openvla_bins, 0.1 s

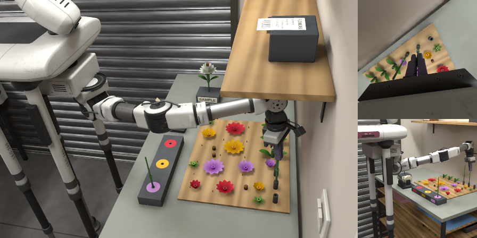R 340 124 1157, 21 83 52, -57 54 -62, 4. Base. Camera 997, -10 -80 -60

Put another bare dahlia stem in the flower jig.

128 126 127 128 128 128 11 128 128 128
